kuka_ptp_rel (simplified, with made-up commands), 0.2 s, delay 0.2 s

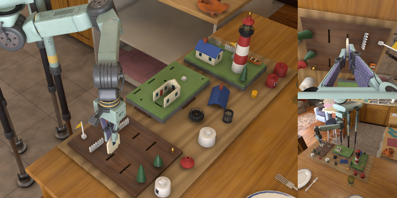R joints -64 105 89 88 75 91 36, 752 176 109, 0 0 -100, -87 -48 0, 5. Torso joints 586. Base. Camera 1515 -68 996, -66 32 -68, 44 90 0

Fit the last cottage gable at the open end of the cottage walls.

PTP_REL {A1 -4.66, A2 1.03, A3 0.16, A4 0.74, A5 -0.93, A6 -0.49, A7 -9.42}
GRIP(0.0)
